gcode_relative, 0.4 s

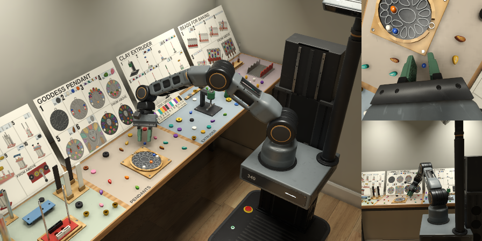R 340 -477 815, 48 31 -82, 53 -85 0, 28. Base. Camera 1399 518 1879, -66 -50 -56, -60 80 0

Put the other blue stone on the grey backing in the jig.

G91 G1 X0.0 Y-0.9 Z-9.5 A0.0 B0.0 C0.0 S19.1
